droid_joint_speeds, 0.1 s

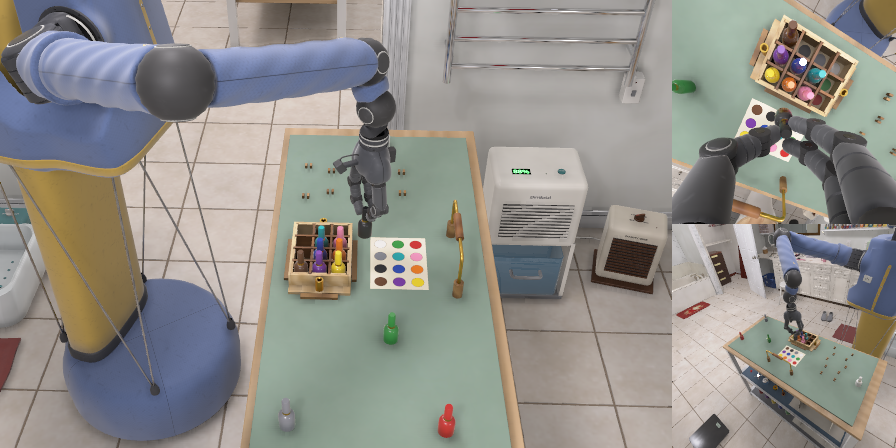R joints 116 31 -118 106 -70 19 33, 744 -142 172, -3 2 -100, -65 76 4, 4, tips 0 -14 176, 15 15 178, -15 9 175. Torso joints 691. Base. Camera 1114 -1448 1309, -24 71 -66, 95 32 0

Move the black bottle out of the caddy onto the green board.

[-0.25, -0.24, -0.04, -0.47, 0.09, -0.05, -0.19, 1.00, 0.000, 0.000, 0.000, 0.000, 0.000, 0.000, 0.000, 0.000, 0.000, 0.001, 0.000, 0.000, 0.00]
